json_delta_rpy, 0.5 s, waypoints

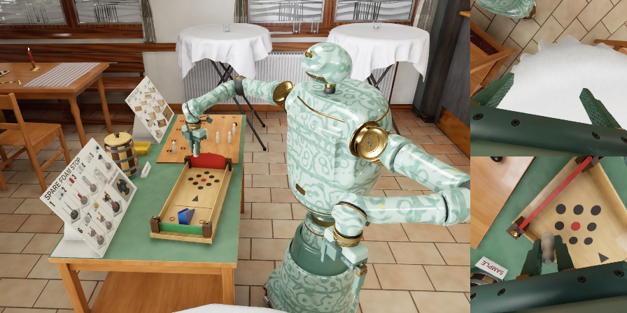R 400 -469 143, 1 -1 -100, -41 91 -1, 20. L 336 422 199, 0 0 -100, 0 100 0, 110. Base. Camera 868 882 942, -38 -77 -51, -89 45 -2

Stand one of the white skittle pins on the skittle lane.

{"right": {"position": {"x": 4.8, "y": 31.2, "z": -73.5}, "rotation": {"roll": 0.1, "pitch": 0.3, "yaw": 0.0}, "grip": 0.00}, "left": {"position": {"x": 0.2, "y": -0.1, "z": 0.0}}, "base": {"forward": 0.1, "left": 0.6, "turn_left": 0.0}}
